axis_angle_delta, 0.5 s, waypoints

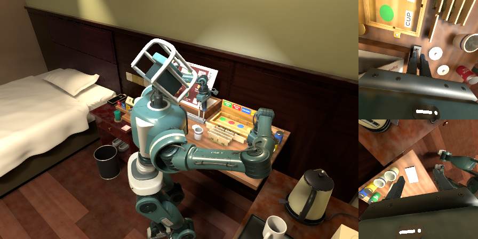R 454 -168 495, 0 0 -100, -94 -35 0, 74. L 387 387 402, 8 -11 -99, -77 -63 1, 7. Base. Camera -71 -865 1239, 18 80 -57, 98 -22 0

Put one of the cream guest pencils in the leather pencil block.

right position: 0.0 0.0 0.0
left position: 2.2 -4.1 4.6; rotation: -0.11 0.02 -0.99 0.5; gripper: 0.0
base: 0.0 0.0 0.0
